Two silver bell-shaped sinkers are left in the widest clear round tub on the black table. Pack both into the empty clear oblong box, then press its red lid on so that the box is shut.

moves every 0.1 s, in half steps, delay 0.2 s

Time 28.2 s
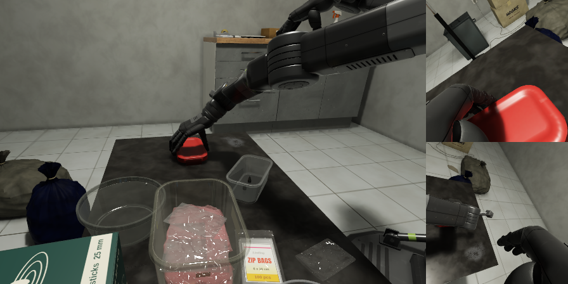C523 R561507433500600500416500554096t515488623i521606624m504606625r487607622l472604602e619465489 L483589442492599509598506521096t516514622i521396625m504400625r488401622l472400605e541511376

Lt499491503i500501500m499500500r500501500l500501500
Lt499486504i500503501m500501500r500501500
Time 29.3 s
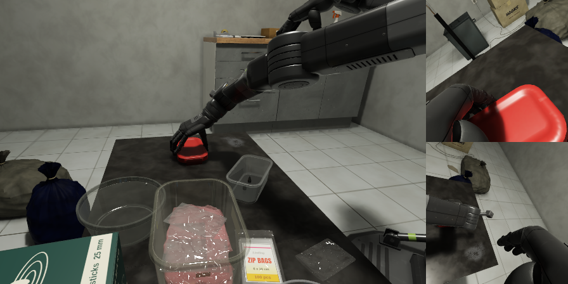C523 R561507433500600500416500554096t515488623i521606624m504606625r487607622l472604602e619465489 L483588442493599509598505521096t516510624i521396625m504400626r488400622l472403606e540510376

L509404489e455450463
L517406478501506499500e450442448
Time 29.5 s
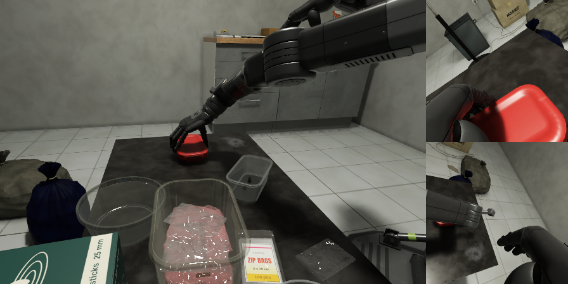C523 R561507433500600500416500554096t515488623i521606624m504606625r487607622l472604602e619465489 L483582442492599509598506521096t516510623i521396625m504400626r488401622l472403606e536507372

L527426462501514496500
L540454444502522490500
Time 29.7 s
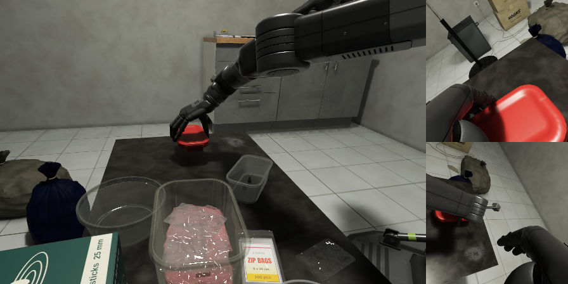C523 R561506433500600500416500554096t515488623i521606624m504606625r487607622l472604602e620465489 L485571441492599510598506520096t516510623i521396625m504400626r488401622l472403606e530500366

L549476433503530486500
L555488424503536486500
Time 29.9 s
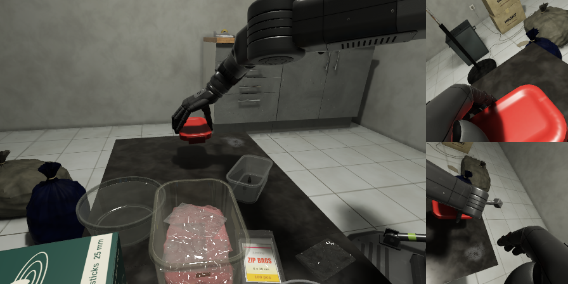C523 R561507433500600500416500554096t515488623i521606624m504606625r487607622l472604602e620465489 L489566435496599511599503512096t516510623i521396625m504401626r488401622l472403606e525496357

L562496417504538487500e471484386
L566498416504536487500e480484388
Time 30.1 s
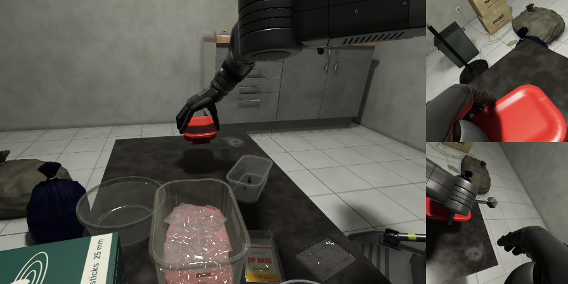C523 R561507433500600500416500554096t515488623i521606624m504606625r487607622l472604602e620465489 L494565428502599512600498500096t516510623i521396625m504401626r488401622l472403606e521494345

L568500415504536485500e492490388
L565500418504538485500e500492391
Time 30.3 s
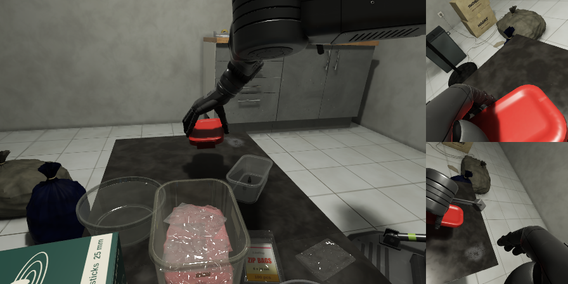C523 R561507433500600500416500554096t515488623i521606624m504606625r487607622l472604602e619465489 L501565419507599514599495487096t516510623i521396625m504401626r488401622l472403606e518492333

L561502422503538486500e506492400
L558508424503532489500e510496410
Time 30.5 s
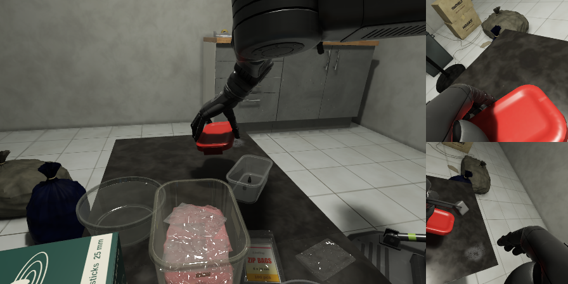C523 R561506433500600500416500554096t515488623i521606624m504606625r487607622l472604602e620465489 L508564410514598514596490473096t516510623i521396625m504401626r487401622l472403606e518491321

L558512427503522492500
L555516433500512494500
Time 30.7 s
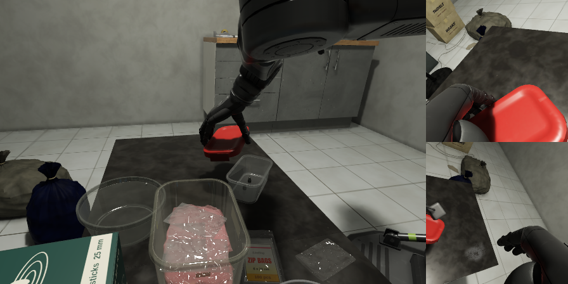C523 R561507433500600500416500554096t515488623i521606624m504606625r487607622l472604602e619465489 L515565402519597513591487462096t516510623i521396625m504401626r487401622l472403606e520491311

L546518447t498488503m501505500r500502500l499501500
L530516465
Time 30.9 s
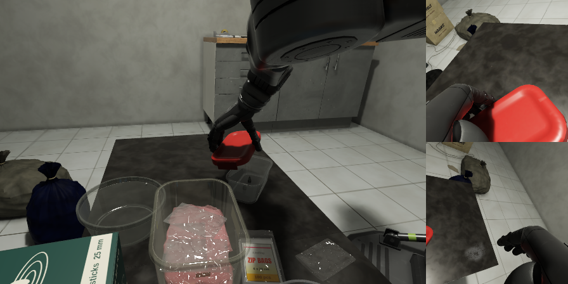C523 R561507433500600500416500554096t515488623i521606624m504606625r487607622l472604602e619465489 L521567395522597513589486457096t516510623i521396625m504401626r487401622l472403606e521492303

L514508483
Lr500503501l499497499
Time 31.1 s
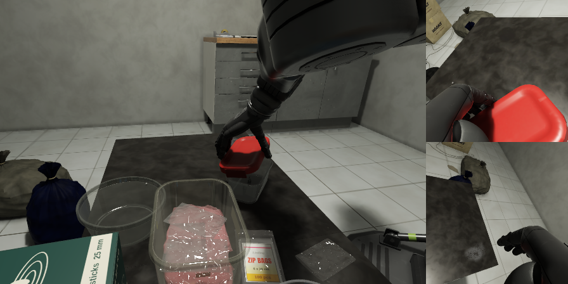C523 R561506433500600500416500554096t515488623i521606624m504606625r487607622l472604602e619465489 L524569391522597513589485457096t516512623i521397625m504401626r487400622l472406607e523493300

hold
hold
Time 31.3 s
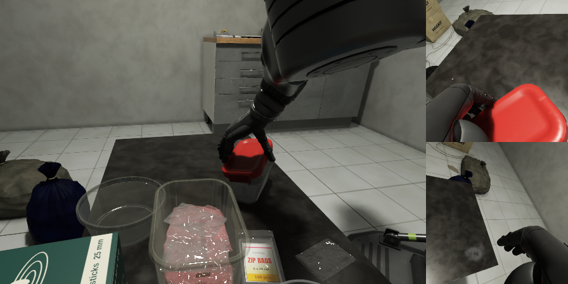C523 R561507433500600500416500554096t515488623i521606624m504606625r487607622l472604602e619465489 L524569390522597512589485457096t515512623i521397625m504400626r487400622l472406607e523493299

L499506501499502501500t500487503r500502500l501500500
L497516503494504503500
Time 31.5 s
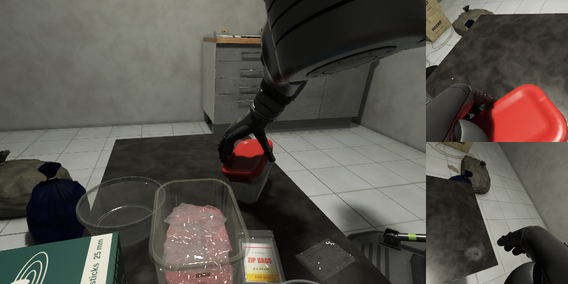C523 R561507433500600500416500554096t515488623i521606624m504606625r487607622l472604602e619465489 L524569390522597512589485457096t515512623i521397625m504400626r487400622l471403606e523493299

L500518503
L503514503
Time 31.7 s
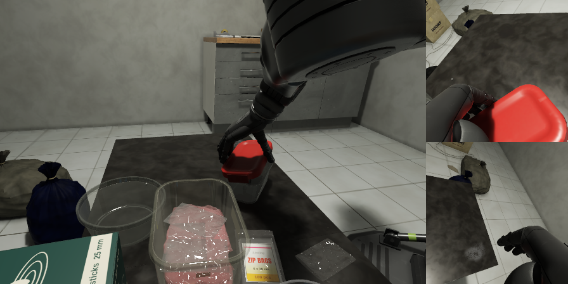C523 R561507433500600500416500554096t515488623i521606624m504606625r487607622l472604602e619465489 L524571390522597510588485456096t515511623i521397625m504400626r487400622l472403606e522494301

L507506510
L510502516499500501500e494500525
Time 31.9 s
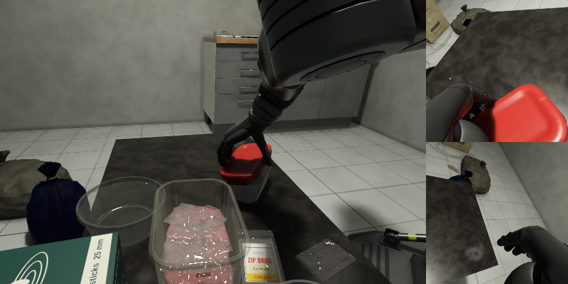C523 R561507433500600500416500554096t515488623i521606624m504606625r487607622l472604602e619465489 L524573391522597509588485456096t516511623i521397625m504400626r487400622l472404606e522495302

L508502514491502506500
L506504509486502508500
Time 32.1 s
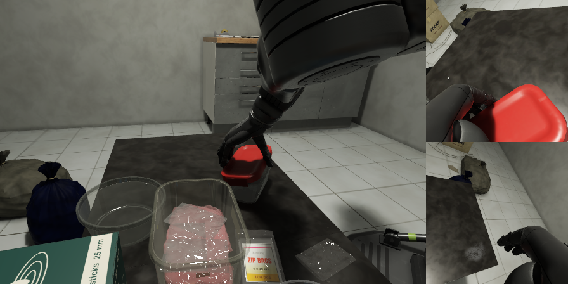C523 R561506433500600500416500554096t515488623i521606624m504606625r487607622l472604602e619465489 L525574392521597509588485456096t516511623i521397625m504400626r487400622l472404606e522495304

L510504502487502507500
L511502497493500504500
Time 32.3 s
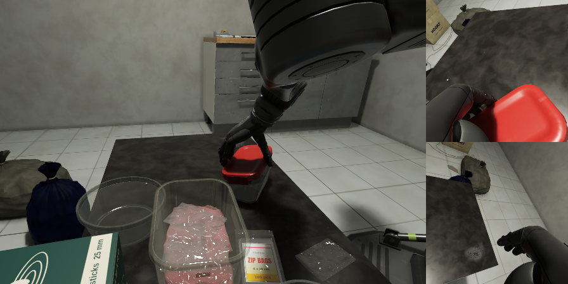C523 R561507433500600500416500554096t515488623i521606624m504606625r487607622l472604602e619465489 L525574393519598504588485456096t516511623i521397625m504400626r487400622l472404606e521495308

L516500493
L516498493499500501500
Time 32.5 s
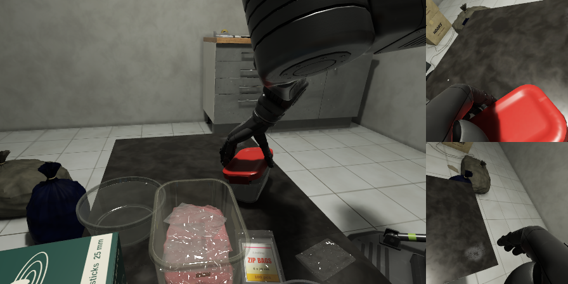C523 R561507433500600500416500554096t515488623i521606624m504606625r487607622l472604602e619465489 L526575393517599501589485456096t516511623i521397625m504400626r487400622l472404606e520495309

L513500493503500509500
L510506496508500517500
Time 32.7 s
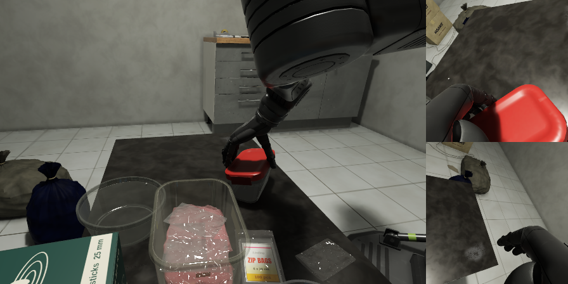C523 R561507433500600500416500554096t515488623i521606624m504606625r487607622l472604602e619465489 L528575392517599501589485456096t516511623i521397625m504400626r487400622l472404606e520496309

L507508496511500523500
L506508497511500523500e504522501
